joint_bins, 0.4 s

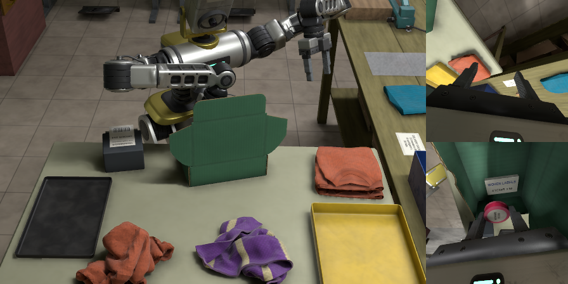R joints 124 37 -107 119 -66 102 -5, 336 -186 910, -6 -35 -94, 99 -17 0, 51. L joints 151 68 -110 129 -68 95 -106, 332 255 1002, 34 0 -94, -24 97 -9, 80. Torso joints 251. Base. Camera 1613 -892 1916, -71 42 -57, 51 86 0

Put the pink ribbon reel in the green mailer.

117 88 132 88 137 125 152 111 128 128 128 128 128 128 128 185 128 128 128 128
